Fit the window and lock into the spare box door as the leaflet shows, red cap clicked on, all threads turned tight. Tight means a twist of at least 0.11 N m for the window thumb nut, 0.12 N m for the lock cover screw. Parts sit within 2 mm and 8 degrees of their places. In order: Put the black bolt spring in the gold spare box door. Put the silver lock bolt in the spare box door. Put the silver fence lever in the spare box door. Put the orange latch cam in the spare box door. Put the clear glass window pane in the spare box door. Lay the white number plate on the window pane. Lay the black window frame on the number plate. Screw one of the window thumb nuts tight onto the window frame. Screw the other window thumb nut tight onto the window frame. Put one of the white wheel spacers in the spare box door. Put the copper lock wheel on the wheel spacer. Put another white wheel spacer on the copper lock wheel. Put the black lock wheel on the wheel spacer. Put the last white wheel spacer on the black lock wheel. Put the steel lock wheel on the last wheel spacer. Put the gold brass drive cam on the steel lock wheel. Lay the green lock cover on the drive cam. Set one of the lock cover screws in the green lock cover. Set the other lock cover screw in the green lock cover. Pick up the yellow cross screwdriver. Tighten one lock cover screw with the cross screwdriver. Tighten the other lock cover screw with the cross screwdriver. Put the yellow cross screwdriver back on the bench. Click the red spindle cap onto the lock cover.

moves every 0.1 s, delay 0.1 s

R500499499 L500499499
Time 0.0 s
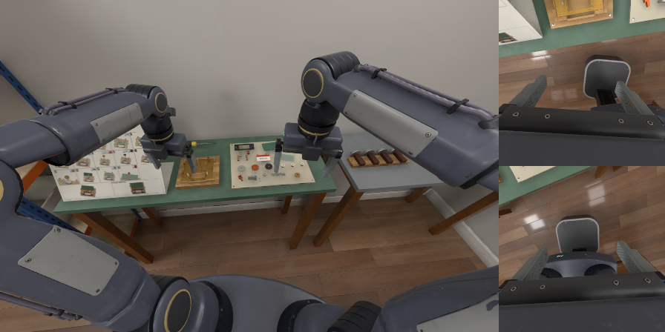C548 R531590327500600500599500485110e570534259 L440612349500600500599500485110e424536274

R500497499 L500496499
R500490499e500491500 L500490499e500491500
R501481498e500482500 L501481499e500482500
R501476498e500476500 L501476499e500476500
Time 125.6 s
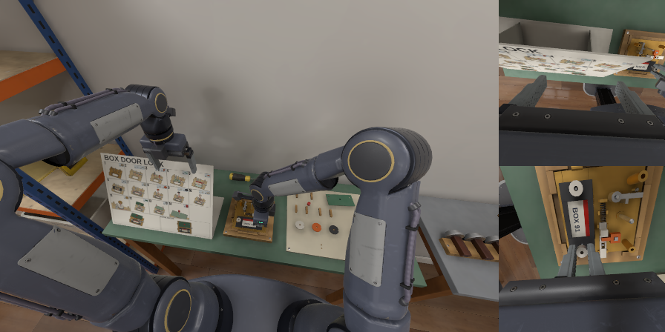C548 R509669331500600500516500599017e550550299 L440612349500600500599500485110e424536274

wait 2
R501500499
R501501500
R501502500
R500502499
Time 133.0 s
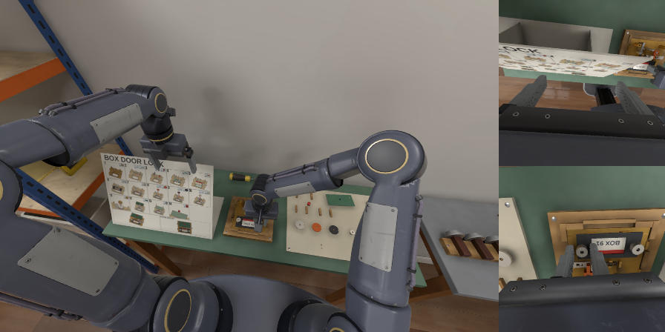C548 R509672331500600500401500510023e563561309 L440612349500600500599500485110e424536274

hold
hold
hold
R500499499500504500500
R501499499500523500500
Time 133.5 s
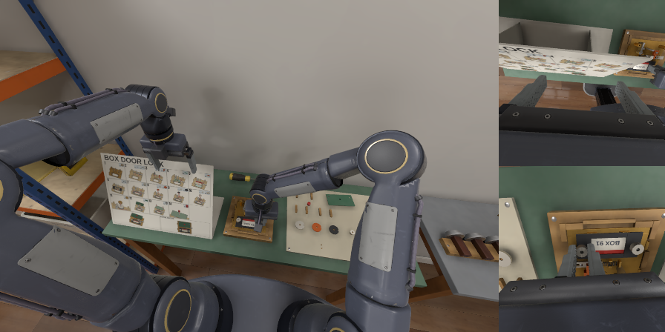C548 R509672331500600500401500512017e563561309 L440612349500600500599500485110e424536274

R500499499500544501500
R500499499500556500500
R500499499500559500500e479487490
R500499499500559500500
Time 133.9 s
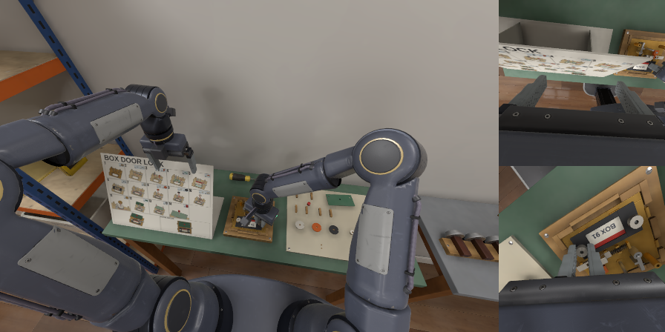C548 R509672331500600500433500574017e557556306 L440612349500600500599500485110e424536274

R500499499500558500500
R500499499500558500500
R500499499500559500500
R500499500500559499500
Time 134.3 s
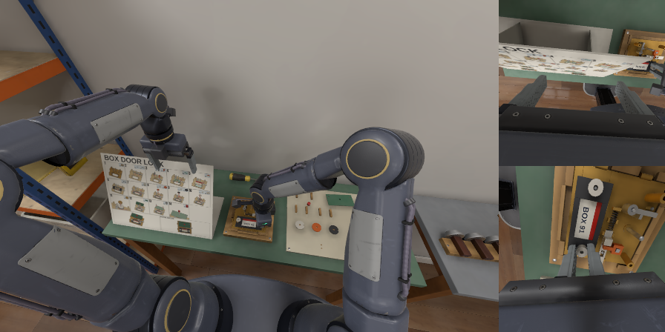C548 R509672331499600500509500600017e549552302 L440612349500600500599500485110e424536274

R500499500500559499500
R500499500500559500500
R501499500501560500500
R501499499501559500500
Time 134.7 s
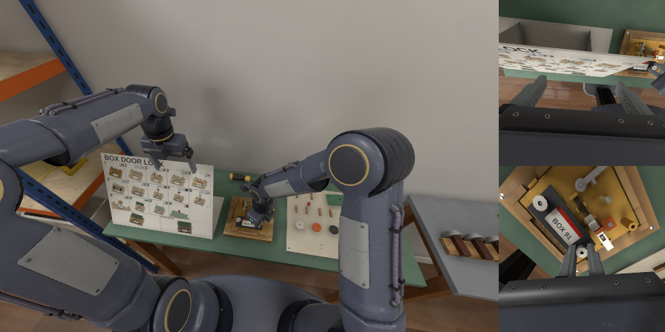C548 R509672331500600500580500560016e540550297 L440612349500600500599500485110e424536274

R501499499500558500500
R501499499500558500500
R501499499500559500500
R501499499500558499500
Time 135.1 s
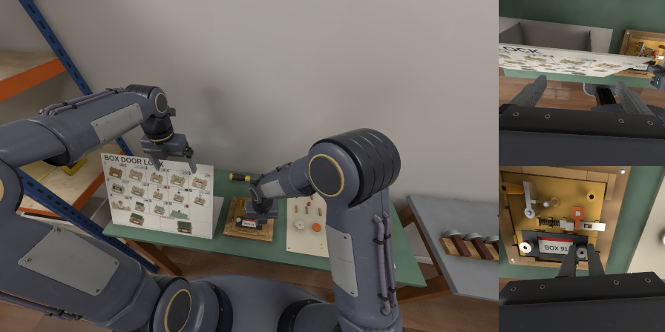C548 R509672331500600500600500492016e534549294 L440612349500600500599500485110e424536274

R501499499500559499500
R501499499500558500500
R500499499500558500500
R500499499500558500500
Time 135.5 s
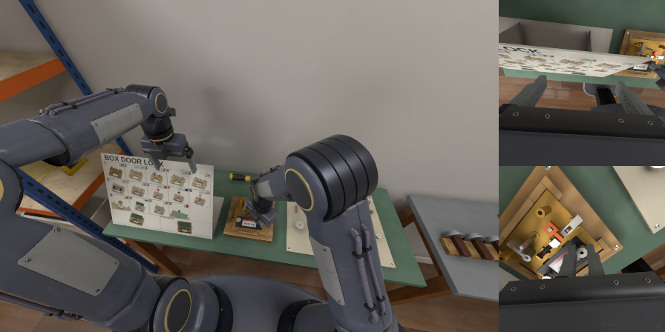C548 R509672331500600499552500414016e522549289 L440612349500600500599500485110e424536274

R500499499501554499500
R501499500501536499500
R501499500500514500500
R501499500500502500500
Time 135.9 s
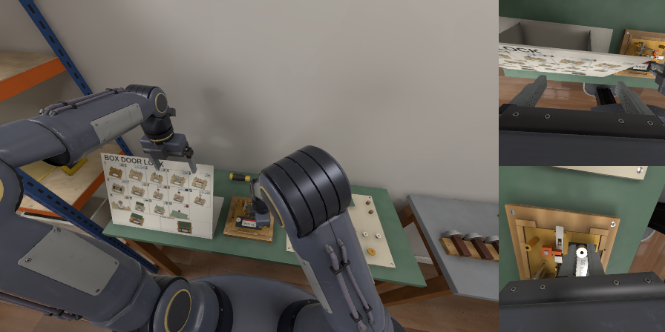C548 R510672331500600500503500400016e516550285 L440612349500600500599500485110e424536275

hold
hold
R500499499500499500510
R500499499500499500509
hold
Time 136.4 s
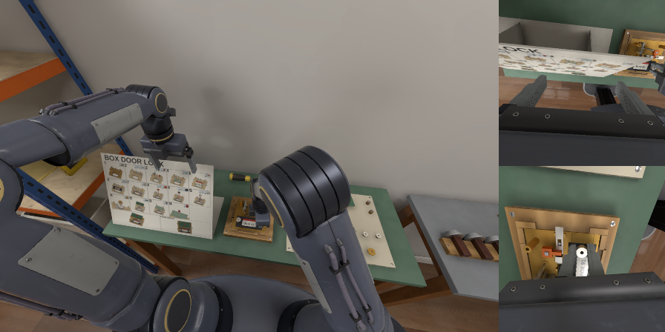C548 R509672331500600500502500400018e515550285 L440612349500600500599500485110e424536275

hold
R501500498500496500500
R501500499500477500500
R501500499500455500500
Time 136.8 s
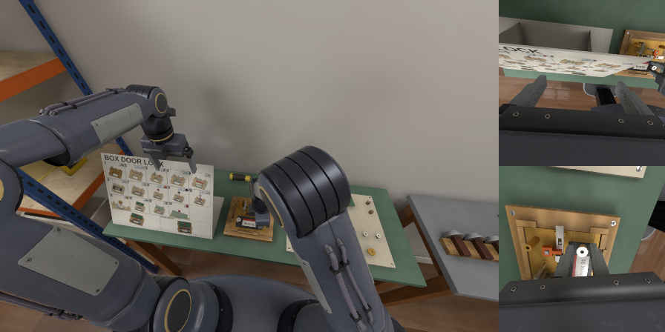C548 R509672331500600500507500400025e517550286 L440612349500600500599500485110e424536274

R502499499500444501500
R501499499500441501500
R501499499500441500500
R501500499500441500500
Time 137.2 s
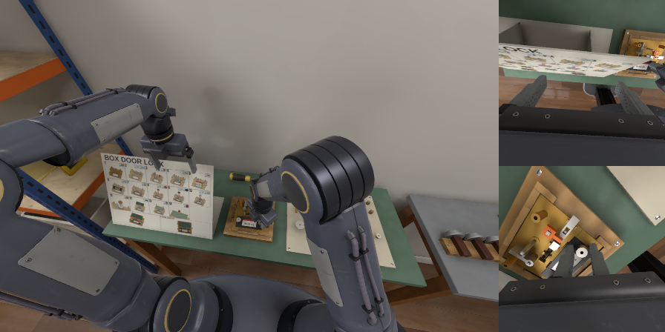C548 R509672331500600500568500427025e524548290 L440612349500600500599500485110e424536274

R501499499500442500500
R501499499500441500500
R500499499500442500500
R500500499500442500500
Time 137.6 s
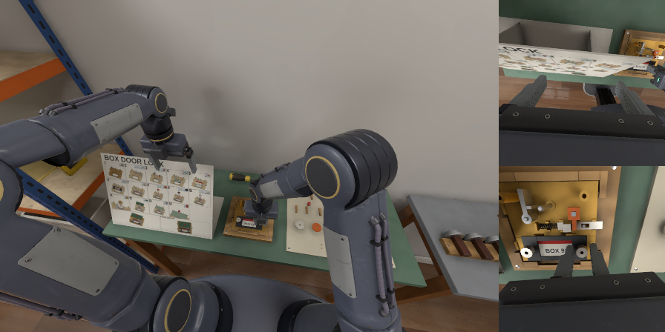C548 R509672331500600500600500502025e533548294 L440612349500600500599500485110e424536274

R501500499500441500500
R501500499500441500500
R501499499500441500500
R500499499500442500500
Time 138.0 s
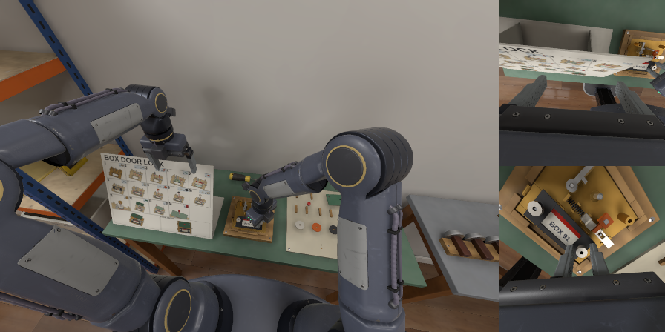C548 R509672331500600500558500581025e544551299 L440612349500600500599500485110e424536274

R501499499500441501500
R501500499500441500500
R501500499500441500500
R500500498500442500500
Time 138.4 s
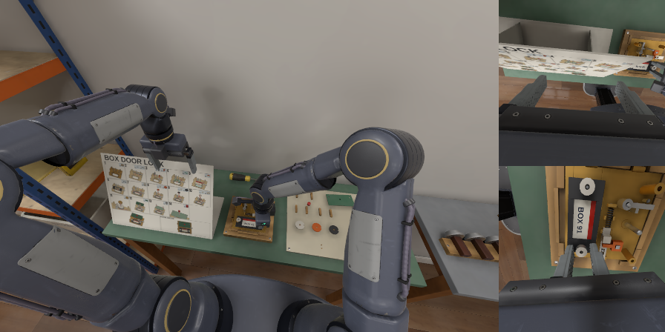C548 R509672331500600500478500598025e553554304 L440612349500600500599500485110e424536274

R500499499500442500500
R501499499500441500500
R501499499500441500500
R501500499500446500500
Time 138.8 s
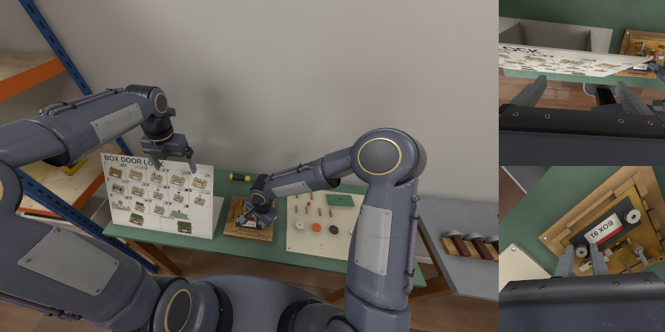C548 R509672331500600500413500550025e561559307 L440612349500600500599500485110e424536274

R500500499500465500500
R500500499500485500500
hold
R500499499500500500475
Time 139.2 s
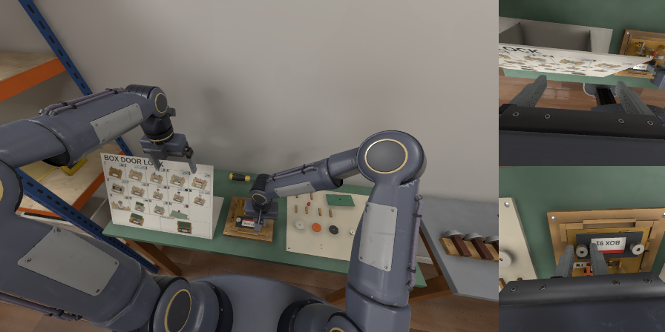C548 R509672331500600500400500510025e563561309 L440612349500600500599500485110e424536274

R501499499
hold
hold
hold
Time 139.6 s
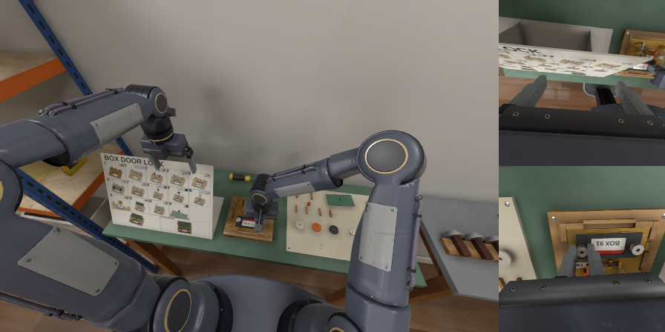C548 R509672331500600500400500510016e563561309 L440612349500600500599500485110e424536274

hold
R500500499500504500500
R500500499500523500500
R500500499500544500500
R500500499500556500500
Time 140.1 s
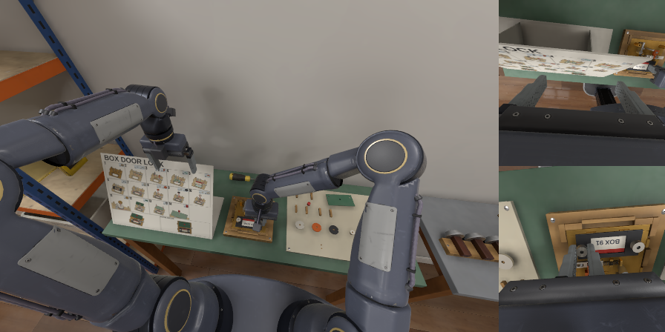C548 R509672331500600500405500531016e561559308 L440612349500600500599500485110e424536274

R500500499500558500500
R500500499500558500500
R500500499500560500500
R500500499500558500500
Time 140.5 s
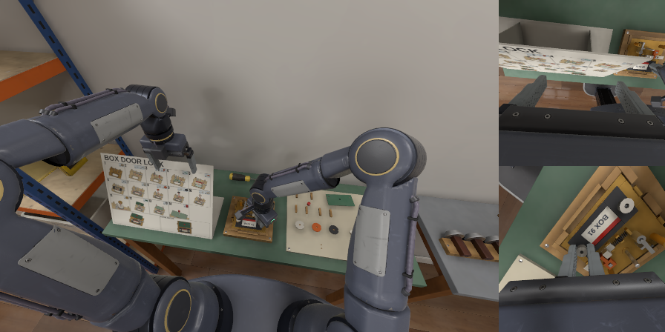C548 R509672331500600500458500591016e554555304 L440612349500600500599500485110e424536274

R500500499500559500500
R500500499500559499500
R500500499500558499500
R500500499500560500500
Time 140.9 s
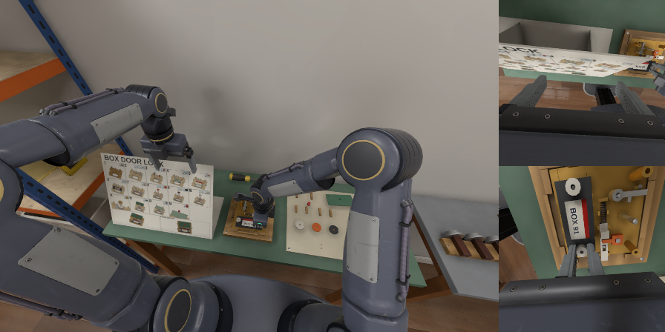C548 R509672331500600500529500596016e548552301 L440612349500600500599500485110e424536274

R500500499500559500500
R500500499500558500500
R500500499500559500500
R500500499500558499500
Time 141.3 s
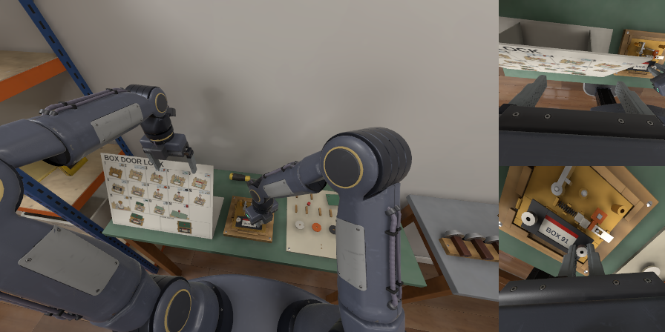C548 R509672331500600500594500533016e537549296 L440612349500600500599500485110e424536275

R501500500500559499500
R501500500500558500500
R501500500501559500500
R501500499501558499500
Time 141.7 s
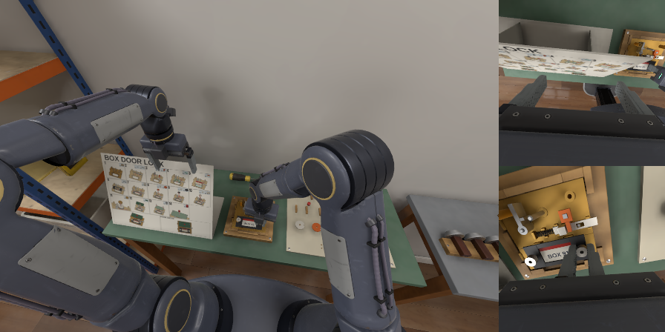C548 R509672331500600499588500452016e528548292 L440612349500600500599500485110e424536275

R501500499501559499500
R501500499500559500500
R501500499500554500500
R501500499500535500500
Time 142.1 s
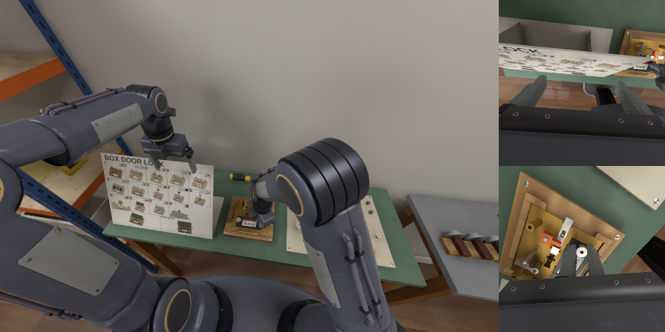C548 R509672331500600500523500403016e518549287 L440612349500600500599500485110e424536275

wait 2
R501499499500500500500
hold
R501499499500500500510
R501499499500500500509
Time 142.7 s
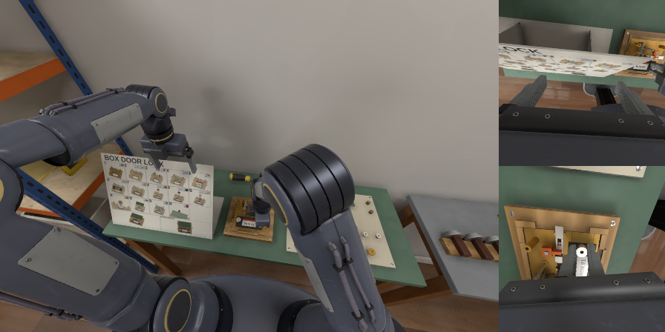C548 R509672331500600500502500400016e517550286 L440612349500600500599500485110e424536274

hold
hold
R501500499500496500500
R501500499500477500500
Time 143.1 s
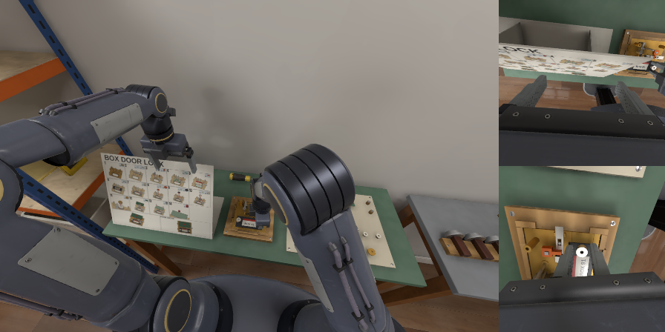C548 R509672331500600500503500400025e517550286 L440612349500600500599500485110e424536274

R501500499500456500500
R500499499500444500500
R500499499501440500500
R500499499500441500500
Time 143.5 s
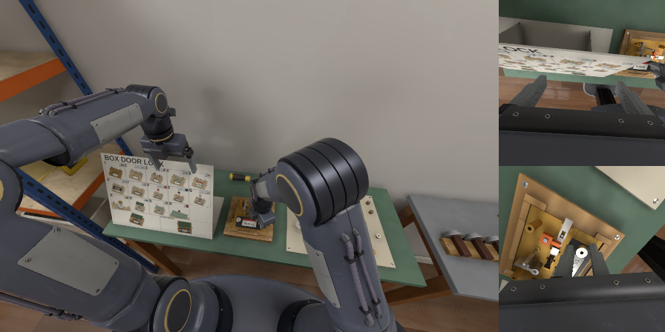C548 R509672331500600500560500420025e525548290 L440612349500600500599500485110e424536274

R501500499500442500500
R501499500500443501500
R501499499500442501500
R501500498500441500500
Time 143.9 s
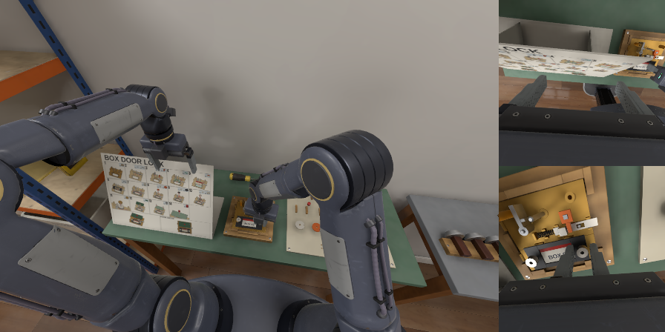C548 R509672331500600500598500480025e532548293 L440612349500600500599500485110e424536274

R501500498500442500500
R501500499500441500500
R501499500500442500500
R500499499500441500500
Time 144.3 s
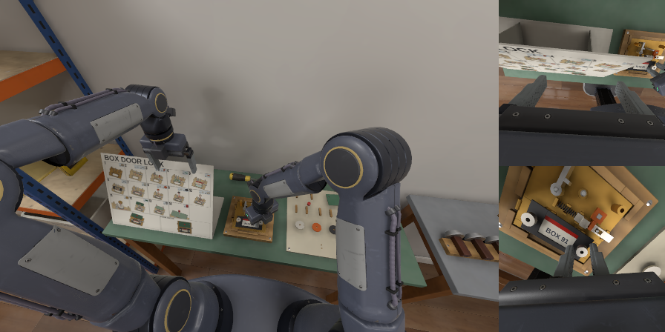C548 R509672331500600500581500559025e541550298 L440612349500600500599500485110e424536274

R500499499500442500500
R501500499500441500500
R501500499500442501500
R501500498500443501500
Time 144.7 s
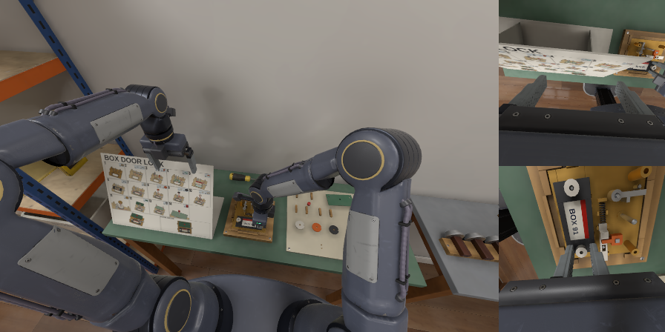C548 R509672331500600500509500600025e550553302 L440612349500600500599500485110e424536274

R500500498500441500500
R500499498500441500500
R500499499500442500500
R501499499500441501500
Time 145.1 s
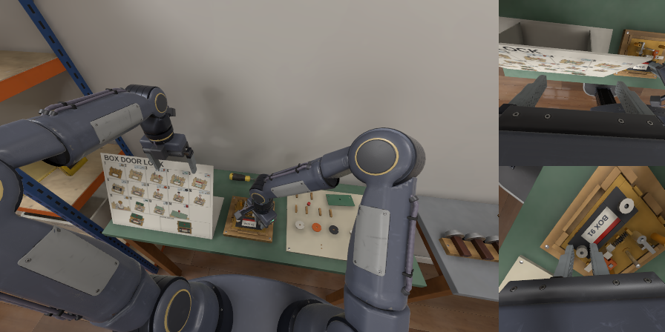C548 R509672331500600499426500567025e560558307 L440612349500600500599500485110e424536274

R501500499500446501500
R501500499501464500500
R500500499501485500500
R500499499
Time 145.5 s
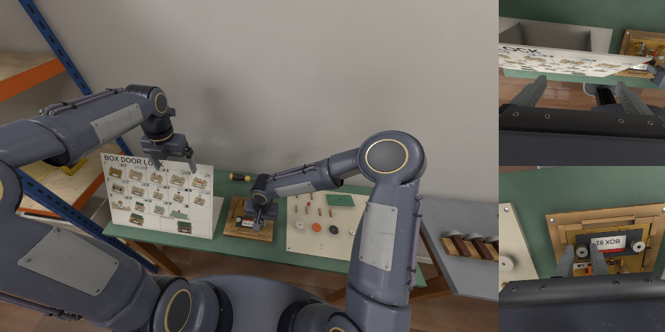C548 R509672331500600500401500513025e564561309 L440612349500600500599500485110e424536274

R500499499500501500475
hold
R501500499500500500500
hold
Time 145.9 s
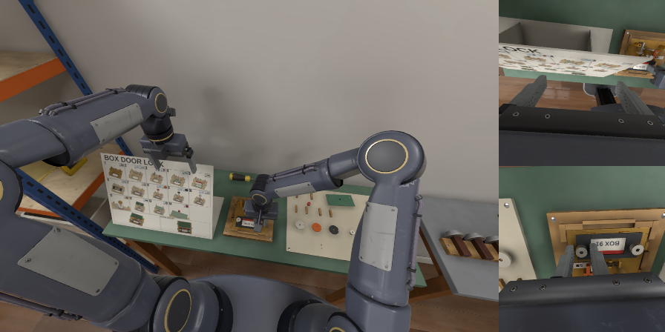C548 R509672331500600500401500511025e563561309 L440612349500600500599500485110e424536274

hold
hold
R500499499500504500500
R500499499500523500500
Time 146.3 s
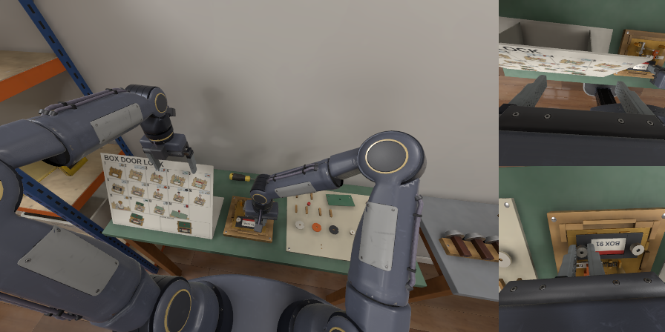C548 R509672331500600500401500512016e563561309 L440612349500600500599500485110e424536274

R500500499500545500500
R500499499500557500500
R501499499500558500500
R501499499500558500500e480487490
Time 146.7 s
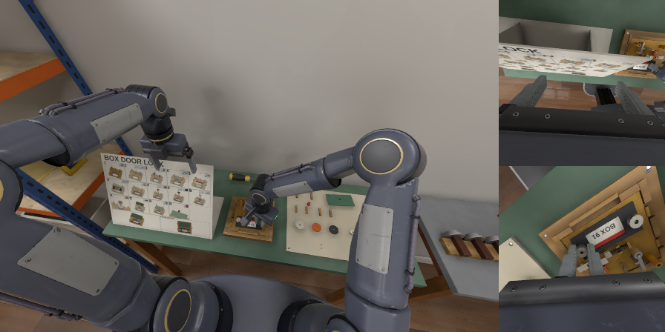C548 R509672331500600500433500574016e558557306 L440612349500600500599500485110e424536274

R501500499500559500500
R501499499500558499500
R501499499500558499500
R501499499500558500500
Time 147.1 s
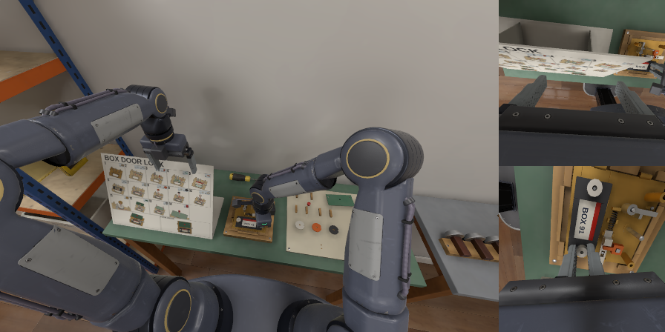C548 R509673331500600500510500599016e549553302 L440612349500600500599500485110e424536274

R501500499500558500500
R501500499500558500500
R501499499500559499500
R501499499500559499500
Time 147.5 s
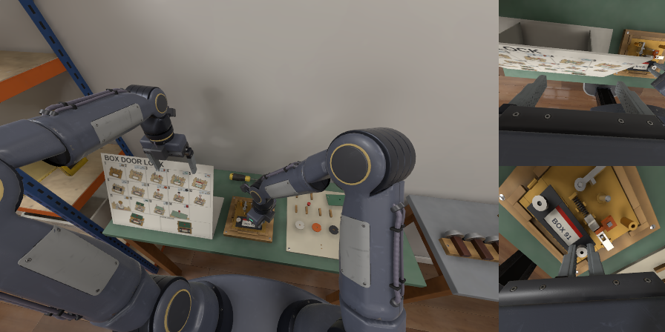C548 R509673331499600500573500568016e543551299 L440612349500600500599500485110e424536274

R501500499500559500500
R501500499500558500500
R501499499500558500500
R501499499500559500500
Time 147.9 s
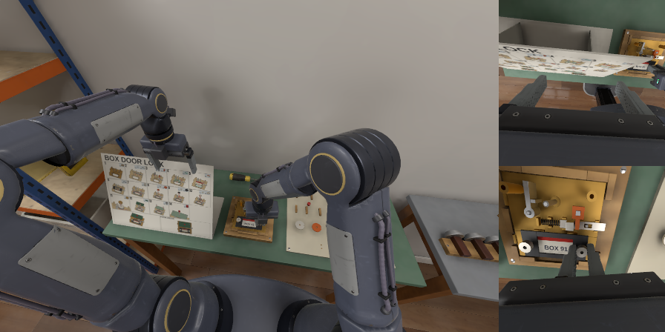C548 R509673331500600500598500480016e532549294 L440612349500600500599500485110e424536274

R501500499500558499500
R501499499500558499500
R501499499500558499500
R501499499500559500500
